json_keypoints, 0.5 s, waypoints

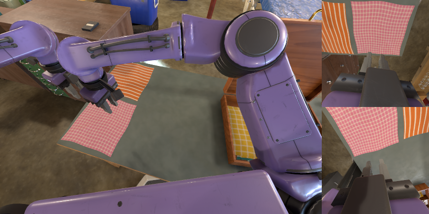R 398 140 182, 0 0 -100, 84 -54 0, 24. L 479 265 182, 0 0 -100, -84 54 0, 24. Base. Camera 119 -7 582, 53 -7 -84, -12 -99 0
{"right": {"points": [397.8, 140.4, 302.1, 379.2, 152.0, 182.0, 416.5, 128.0, 182.1]}, "left": {"points": [479.0, 265.1, 302.2, 459.9, 277.2, 182.3, 497.3, 253.4, 182.1]}, "base": [0.0, 0.0, 0.000]}

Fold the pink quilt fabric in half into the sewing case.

{"right": {"points": [398.6, 138.5, 301.9, 380.1, 150.2, 181.9, 417.1, 125.9, 182.0]}, "left": {"points": [479.9, 262.8, 301.8, 460.7, 275.0, 181.9, 498.1, 251.2, 181.7]}, "base": [0.0, 0.0, 0.107]}
